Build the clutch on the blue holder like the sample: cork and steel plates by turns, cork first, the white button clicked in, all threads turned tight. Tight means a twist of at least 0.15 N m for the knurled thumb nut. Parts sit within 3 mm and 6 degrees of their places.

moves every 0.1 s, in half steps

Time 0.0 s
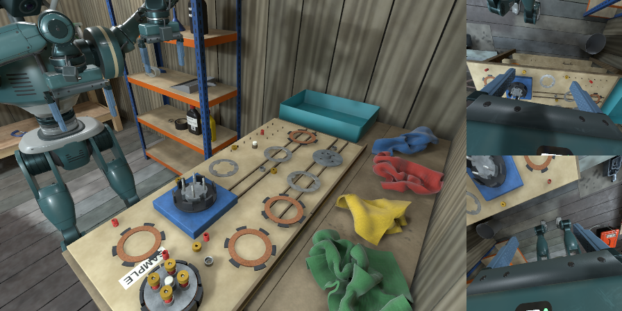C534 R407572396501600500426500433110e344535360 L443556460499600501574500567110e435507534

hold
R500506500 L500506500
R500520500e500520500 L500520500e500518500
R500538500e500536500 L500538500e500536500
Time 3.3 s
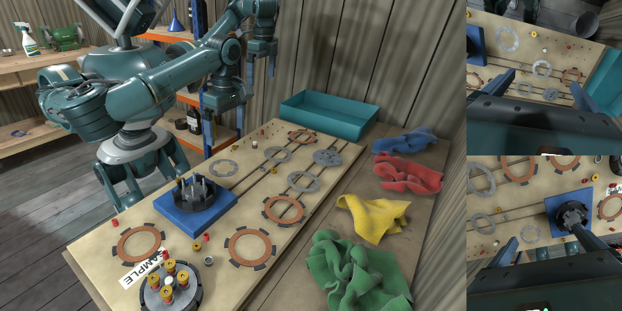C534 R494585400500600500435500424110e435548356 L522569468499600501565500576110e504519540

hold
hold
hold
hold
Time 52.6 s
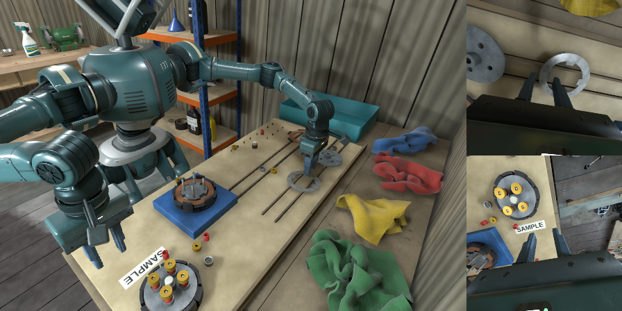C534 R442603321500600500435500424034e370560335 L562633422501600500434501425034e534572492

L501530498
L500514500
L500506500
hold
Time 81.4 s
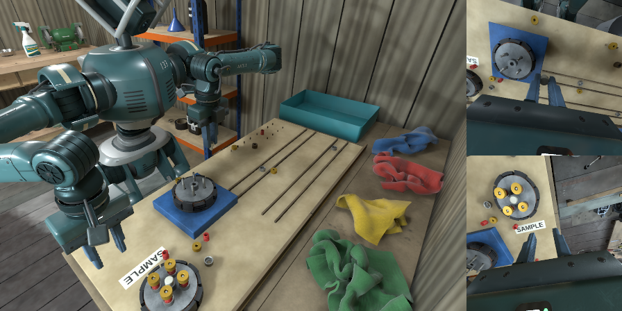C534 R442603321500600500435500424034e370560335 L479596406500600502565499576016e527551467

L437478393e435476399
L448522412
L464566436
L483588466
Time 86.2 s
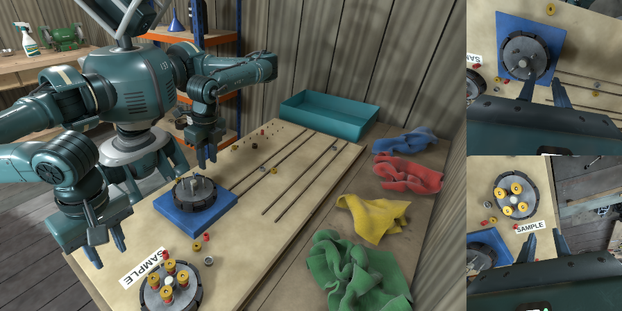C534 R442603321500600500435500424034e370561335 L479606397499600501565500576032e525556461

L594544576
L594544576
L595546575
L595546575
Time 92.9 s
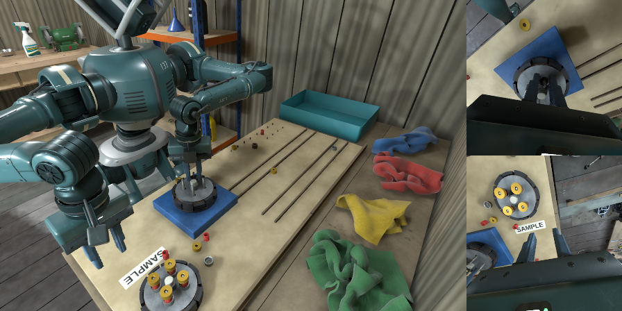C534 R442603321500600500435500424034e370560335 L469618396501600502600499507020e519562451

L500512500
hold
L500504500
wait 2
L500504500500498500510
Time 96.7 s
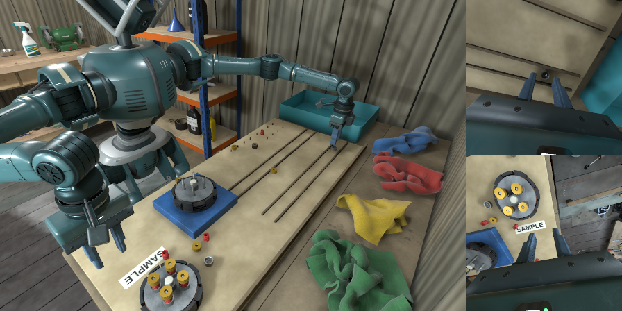C534 R442603321500600500435500424034e370560335 L596629464500600502561499579033e534568505

hold
hold
L504518498
L506534499
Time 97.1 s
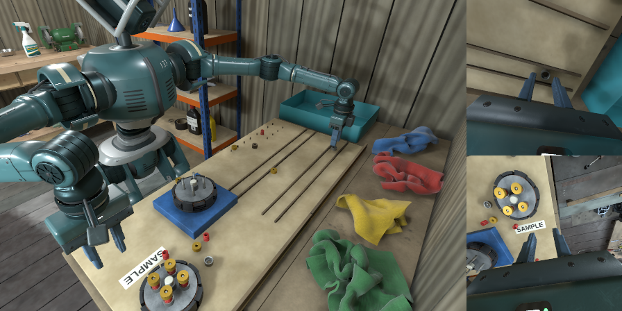C534 R442603321500600500435500424034e370560335 L597632464500600502561498579033e534568505

L504540500
L502530501
L500518500
L500508500
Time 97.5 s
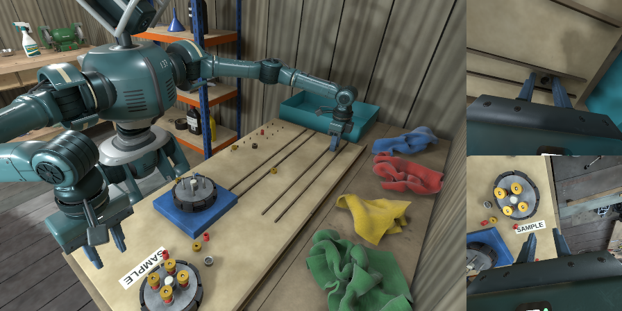C534 R442603321500600500435500424034e370560335 L597637464500600502561499579033e534571503

L500504500
hold
hold
L500500500500500500467
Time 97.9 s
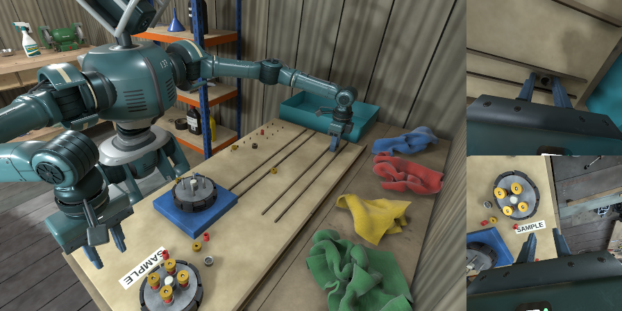C534 R442603321500600500435500424034e370560335 L597637464500600502561498579032e534572503

hold
hold
hold
hold
hold
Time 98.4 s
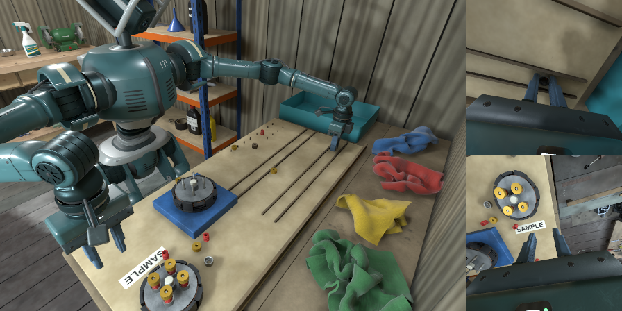C534 R442603321500600500435500424034e370560335 L597637464500600502561498579020e534572503

L498458499
L491418492
L464402475498496499500
L432420458500492500500e498462541
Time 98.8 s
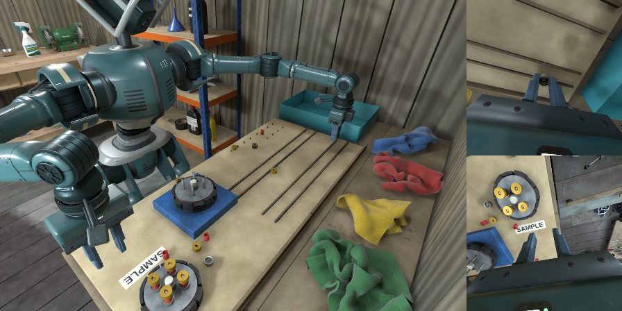C534 R442603321500600500435500424034e370560335 L592622461501600502560498580020e534567507

L408450444499488502500
L391474433499484502500
L384488429499482502500
L383490426499480502500
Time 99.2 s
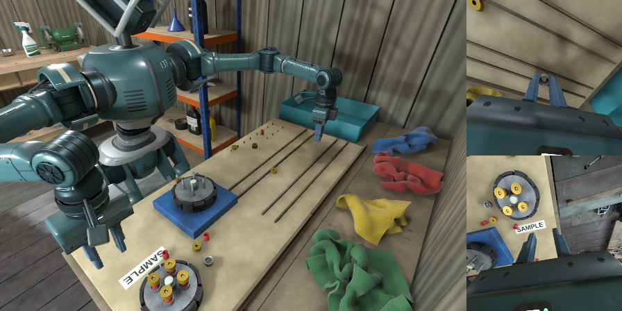C534 R442603321500600500435500424034e370560335 L574617449501600502552498585020e534563513

L383492426498478503500e504494482
L383492426498478503500e505494473
L382490428499476502500e503492460
L382490428501476503500e505498449
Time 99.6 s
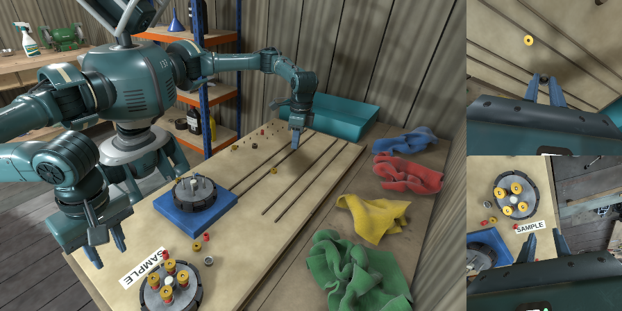C534 R442603321500600500435500424034e370560335 L550615435501600501538498593020e534562508

L384490429501476503500e503492441
L385490427499476502500
L386490430500476500500
L384488429500476500500
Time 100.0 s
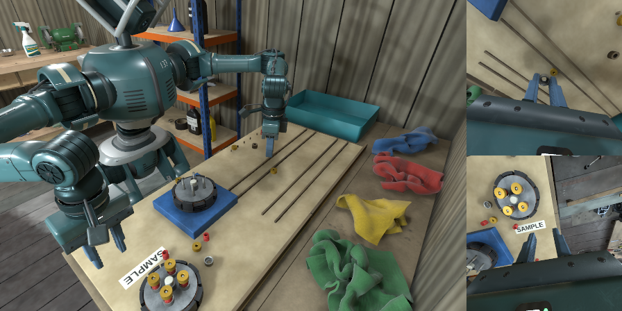C534 R442603321500600500435500424034e370560335 L523612418500600502520498598020e535561494

L386488430499476502500
L386490430499476502500
L386490430499478502500e472490401
L384490429500480500500e462482397
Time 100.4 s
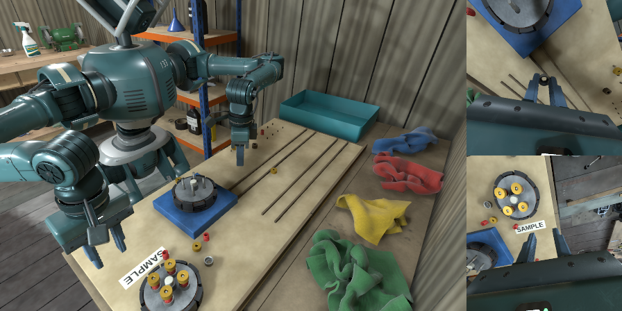C534 R442603321500600500435500424034e370560335 L500610404500600502504498600020e531560474

L387488428500482500500
L389492432500484500500
L408500444499488502500
L430510457
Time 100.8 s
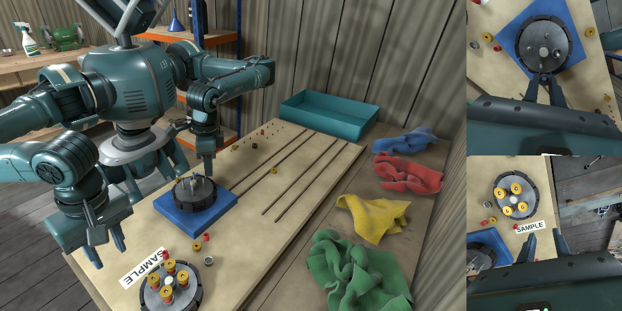C534 R442603321500600500435500424034e370560335 L479609391500600503494497600020e521558454

L464510475497496501500
hold
L500500500500500500500
hold
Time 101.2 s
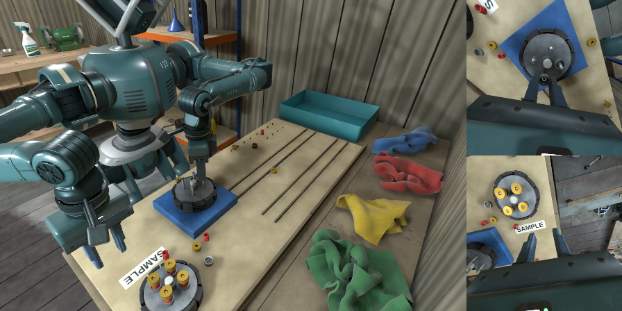C534 R442603321500600500435500424034e370560335 L476610389500600502493498600020e518559450

hold
L503502502497500501500
L507504504
L507504504497500501500
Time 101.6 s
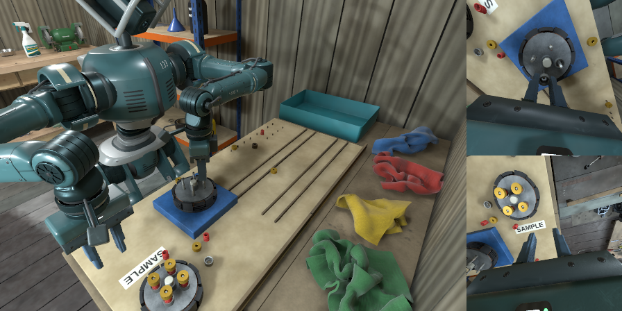C534 R442603321500600500435500424034e370560335 L476611389500600501493499600020e519559451

hold
L501508498
L500514500
L500524500
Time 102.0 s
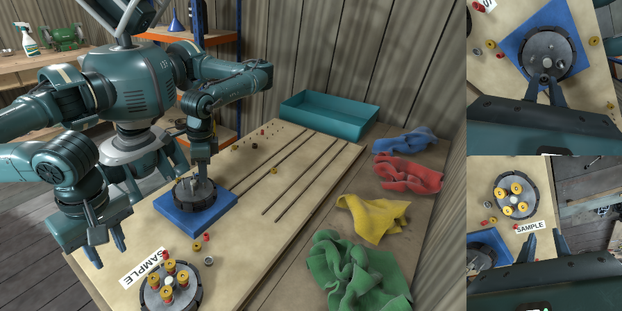C534 R442603321500600500435500424034e370560335 L476613389500600500493500600020e519560452

L500532500
L500536500
L500532500
L500524500
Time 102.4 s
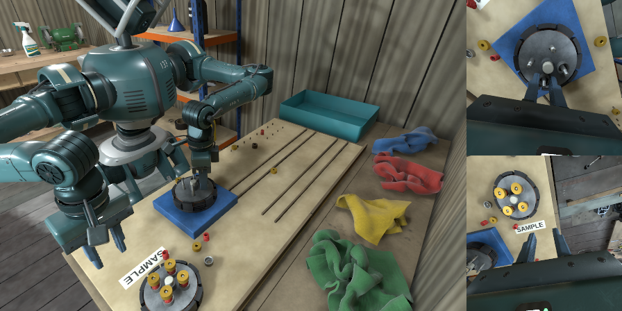C534 R442603321500600500435500424034e370560335 L476619389500600500493500600020e519564452

L500514500
hold
hold
L500504500500500500510
L500504500500500500508
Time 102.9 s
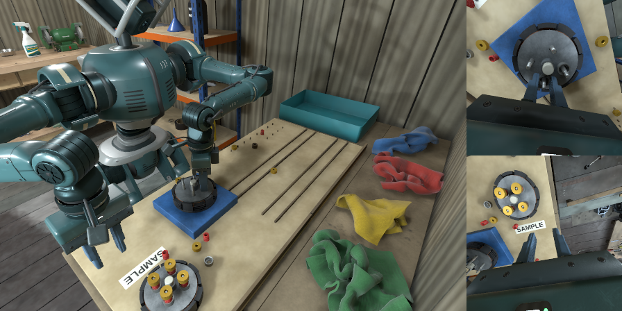C534 R442603321500600500435500424034e370560335 L476620389500600500493500600026e519565452

L500502500
hold
R505498503500502500500 L500492500
R533490515500516500500e506502499 L500458500e500472500
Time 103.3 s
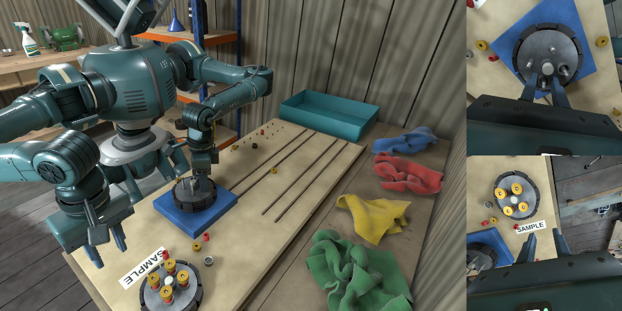C534 R443603321500600500434500425034e370560335 L476620389500600500493500600028e519565452

R564484530500536500500e558488493 L502420504e502452504
R590484541500558500500 L512396519e510444518
R598486546500576500500 L523400540e520450536
R596488547500584500500 L540434572
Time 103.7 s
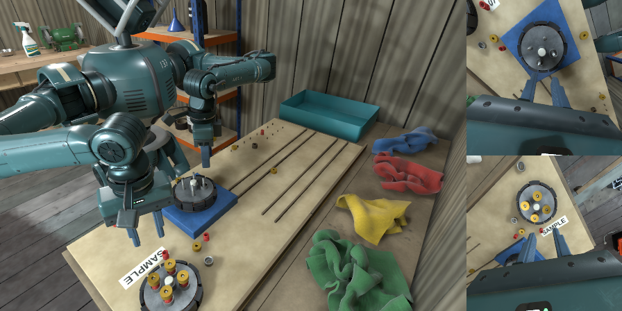C534 R461599330500600500408500461034e385557334 L480600395500600500493500600028e521554456

R590492544500586500500 L556476600
R589496543498586499500 L566504614
R587506542498588499500 L567510616
R571540534500586500500 L564514617
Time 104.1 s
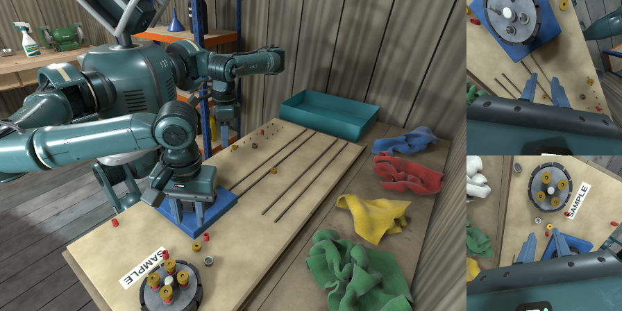C534 R479600338500600500402500521034e403556336 L493600418500600499493501600028e532555478

R549580523500580500500 L564514617
R523610512500560500500 L565514615e512514646
R507616504499538497500 L565512612e497508643
R500604500499518497500 L555512597
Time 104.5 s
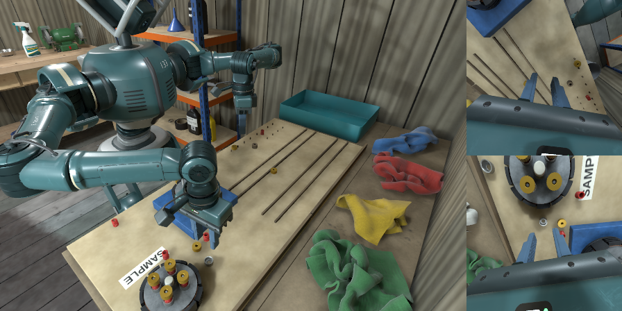C534 R483621341500600501417500556034e409565338 L506602441500600500493500600028e534558507

R500582500 L545510577
R500544500 L525506543
R500516500
hold
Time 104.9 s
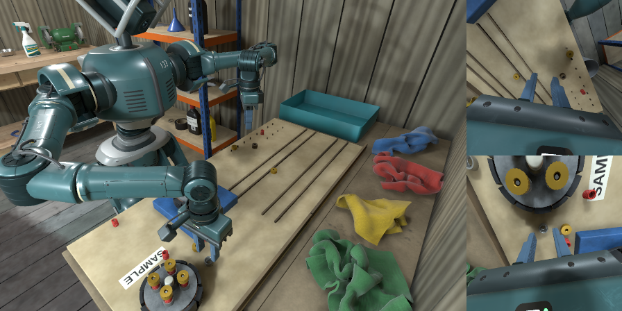C534 R484629341501600500418500557034e408570338 L510603449500600500493500600028e532560521

L500500500
R500504500
R499518497
R499534494
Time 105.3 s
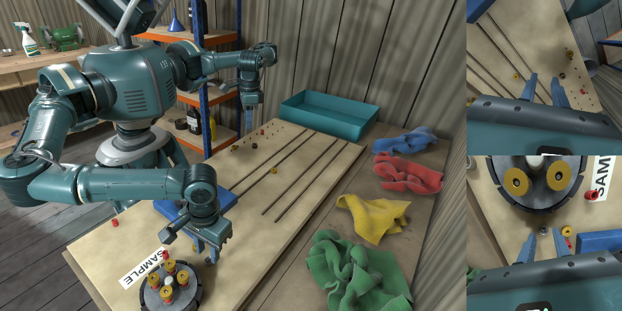C534 R483632340501600501418500557034e408570338 L510603449500600500493500600028e532560520

R500538496
R500530500
R500518500
R500508500
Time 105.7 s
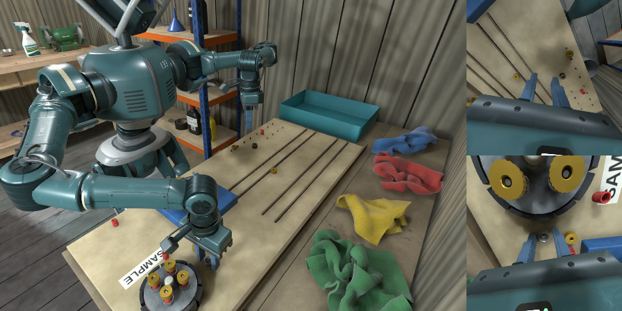C534 R483637340501600501418500557034e409573339 L510603449500600500493500600028e532560520

hold
R500502500
R500500500500500500466
R500500500
hold
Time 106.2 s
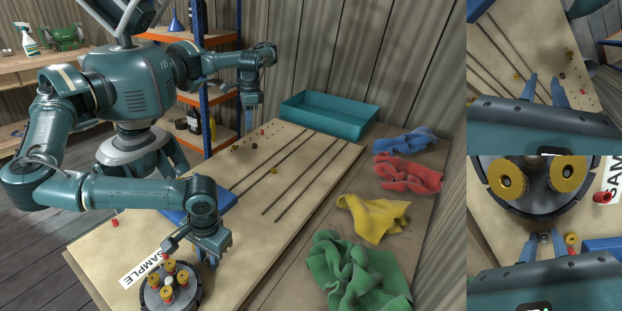C534 R483638340501600500418500557028e409573339 L510603449500600500493500600028e532560520

hold
hold
hold
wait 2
R500464500
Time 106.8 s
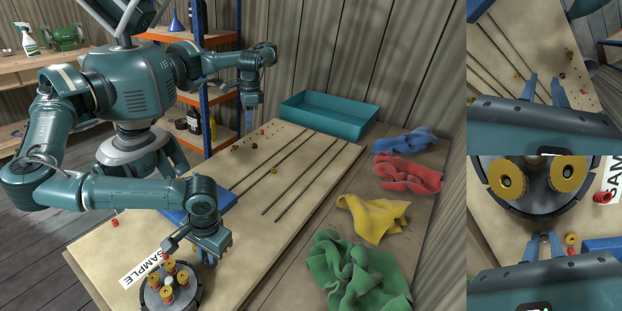C534 R483638340501600501418500557020e409573339 L510603449500600500493500600028e532560520

R500424500e496460495
R500392504500496500500e494442494 L500500500
R494390517500488500500e496448495
R484406549500472500500
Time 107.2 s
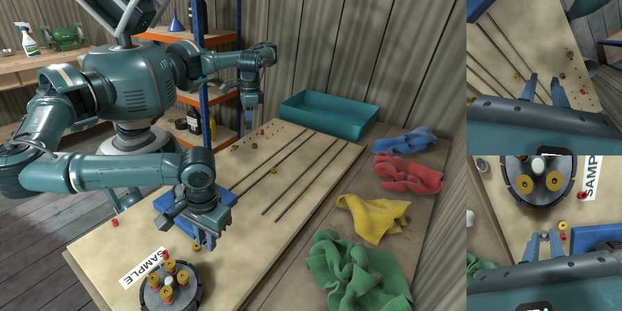C534 R483619341501600500416501554020e408564337 L510603449500600500493500600028e532560520

R476430581500458500500
R468456605499446502500
R466470613502442501500
R464480616502444501500
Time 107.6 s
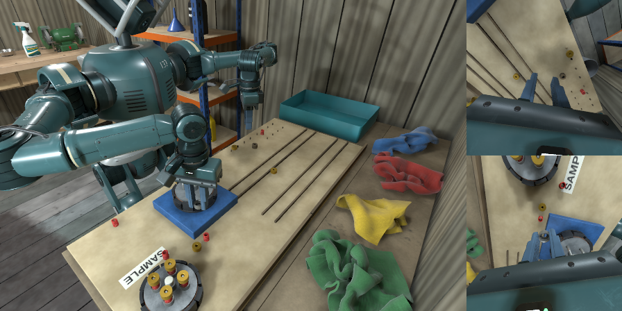C534 R477608361501600500402501521020e406560337 L510603449500600500493500600028e532559520

R467488611502450501500
R472508591500464500500
R482526564500478500500
R489524533502490501500
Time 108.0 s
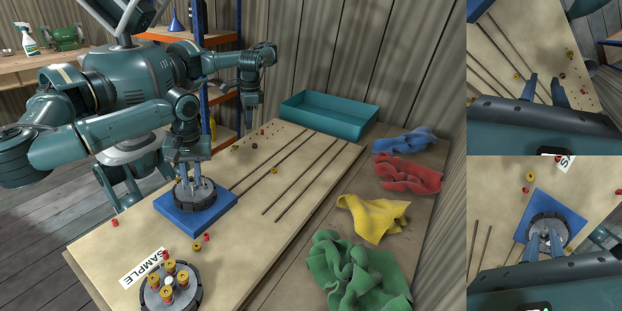C534 R471609379501600500400501494020e409560338 L510603449500600500493500600028e532559520

R497510512
hold
hold
R501504498
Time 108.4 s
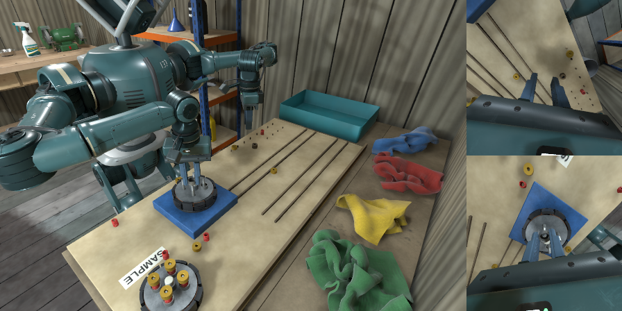C534 R470610381500600501400500493020e409561338 L510603449500600500493500600028e532559520

R501508498
R501512498
R500516500
R500524500
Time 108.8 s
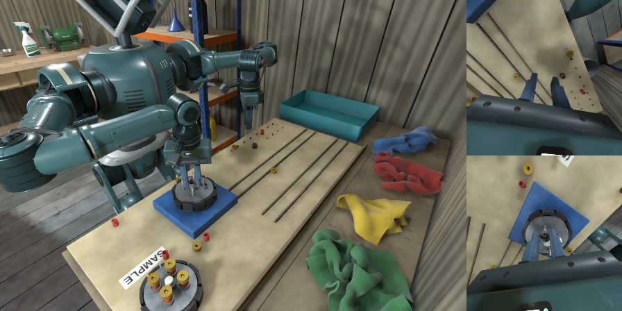C534 R471612381500600501400500493020e409562338 L510603449500600500493500600028e532559520

R498532499
R500534500501500498500
R500532500e497506498
R499524502e498504499 Le501506498
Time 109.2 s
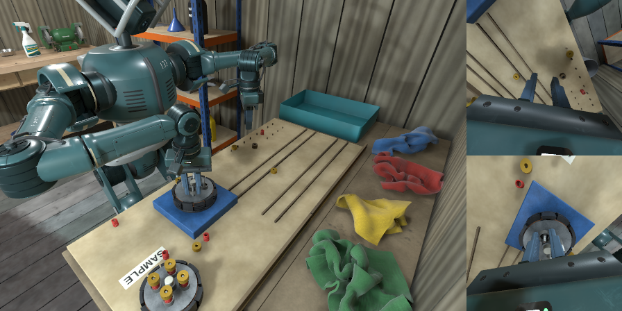C534 R471619381501600501400501493020e408565338 L510603449500600500493500600028e532560520

R500514500
hold
hold
hold
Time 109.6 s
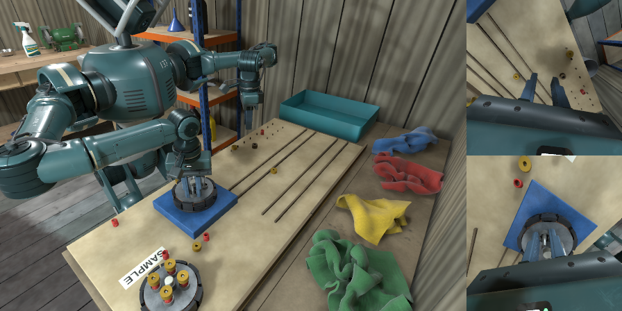C534 R471621381501600501400501493020e408565338 L510603449500600500493500600028e532560520

R502500501500500500510
R502500501500500500508
R500500500
hold
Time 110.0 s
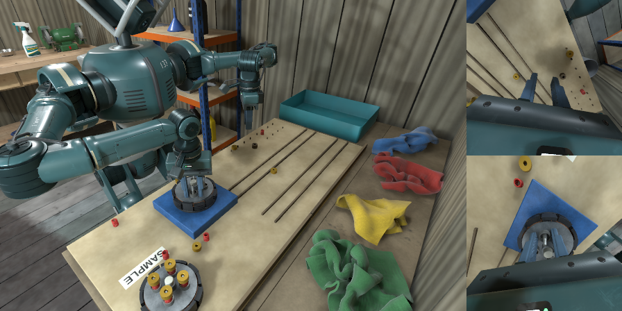C534 R471621381501600501400501493028e408565338 L510603449500600500493500600028e532560520

R500494500
R500460500
R499420497
R493396481
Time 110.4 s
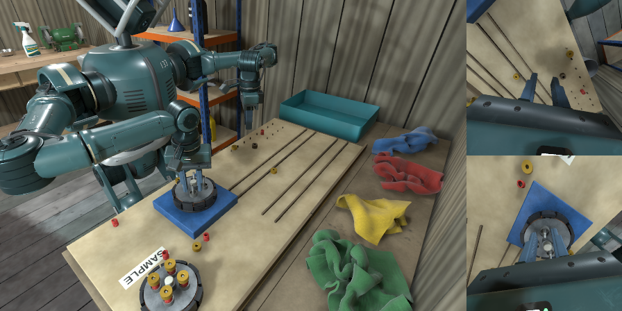C534 R471613381501600501400501493028e408562338 L510603449500600500493500600028e532560520

R485404460
R473456425
R464512398
R456548384
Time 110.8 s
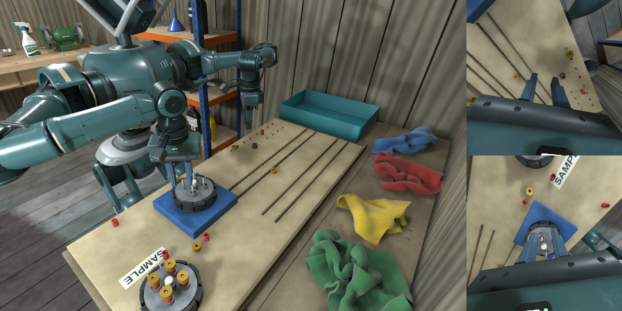C534 R466602367501600501400501493028e398558335 L510603449500600500493500600028e532560520

R457556387499500502500
R463574404
R471592426e456530499
R482596456e474526500
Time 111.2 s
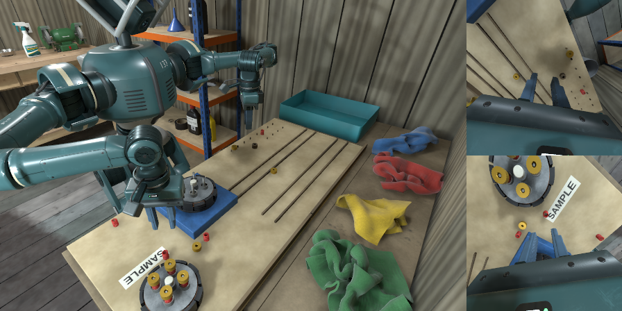C534 R458617347501600501400501493028e384565334 L510603449500600500493500600028e532560520

R494582482
R499548497
hold
hold
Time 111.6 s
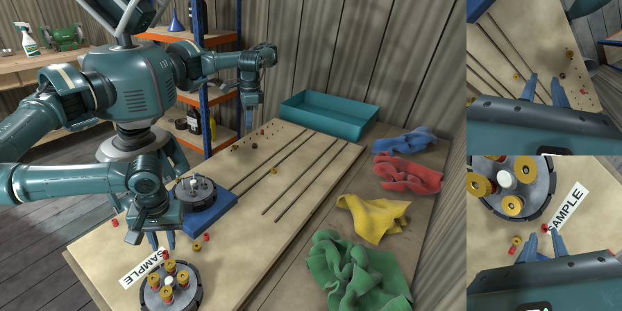C534 R457628344501600501400501493028e383568334 L510603449500600500493500600028e532560520

hold
R499512497
R498522496
R498530496
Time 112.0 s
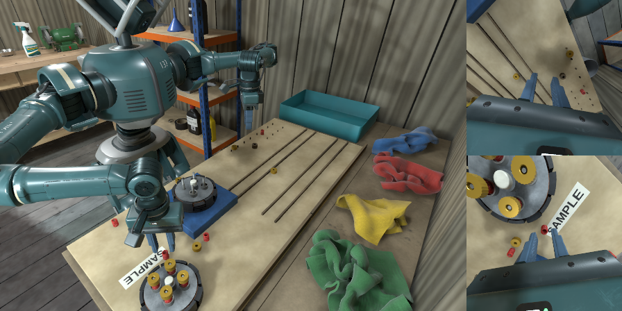C534 R457631344501600501400501493028e383569334 L510603449500600500493500600028e532560520

R501528498
R502522501
R500510500
R500502500
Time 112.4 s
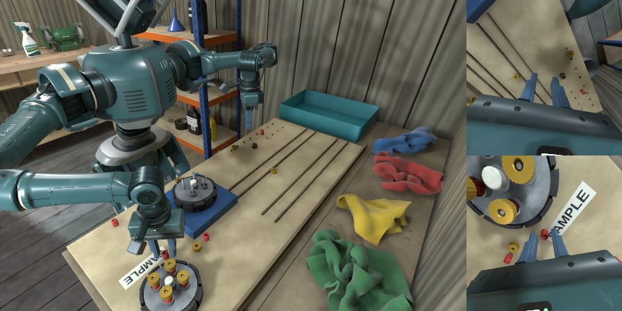C534 R457635344501600501400501493028e383571334 L510603449500600500493500600028e532560520

hold
R500500500500500500472
hold
hold
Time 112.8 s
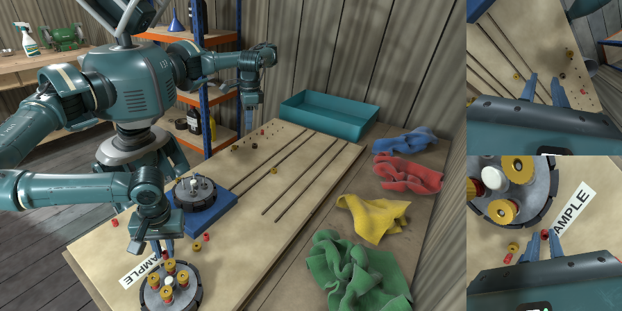C534 R457635344501600501400501493015e383571334 L510603449500600500493500600028e532560520

hold
hold
hold
R500458500
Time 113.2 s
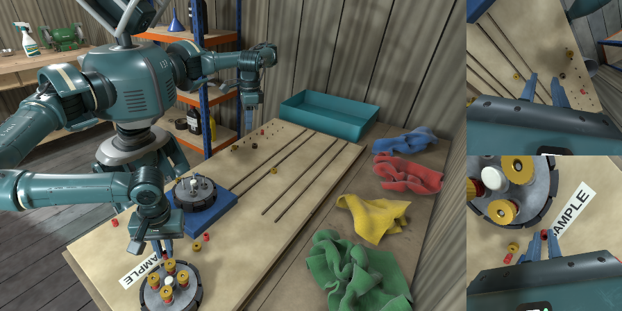C534 R457635344501600501400501493014e383571334 L510603449500600500493500600028e532560520

R502416504
R508388521
R517390545
R530412577
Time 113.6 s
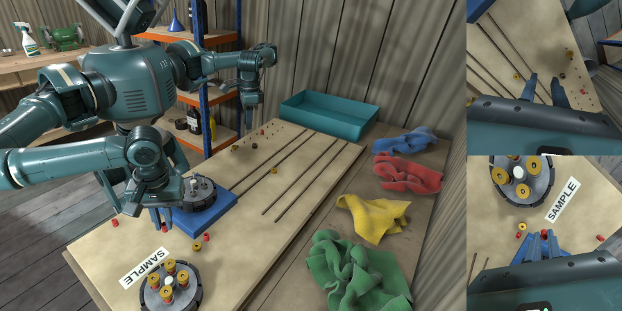C534 R459613350501600500400501493014e385564334 L510603449500600500493500600028e532560520

R539442604
R545460622e587476511
R544470619e588474517
R537494600
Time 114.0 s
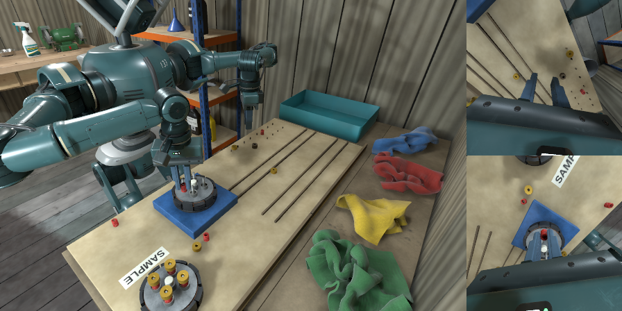C534 R468605374500600500400500493014e401558336 L510603449500600500493500600028e532560520

R526518572
R514518539
hold
hold
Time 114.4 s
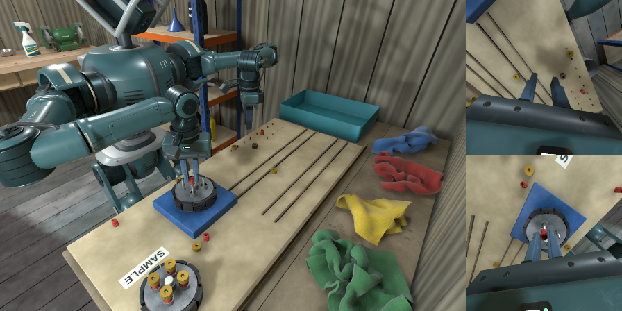C534 R470607381500600501400500493014e409559338 L510603449500600500493500600028e532560520

hold
hold
R501504498
R501508498
R501512498
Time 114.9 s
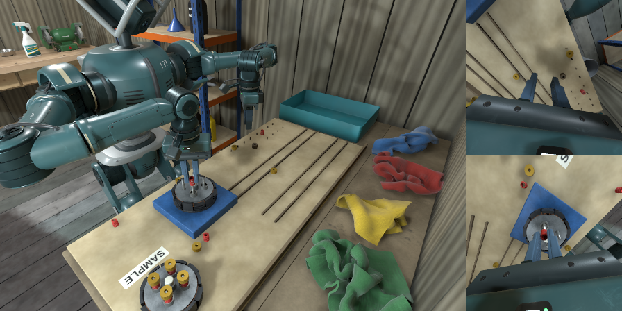C534 R471608381500600501400500493014e409560338 L510603449500600500493500600028e532560520

R500514500
R500522500
R498530499
R498534499
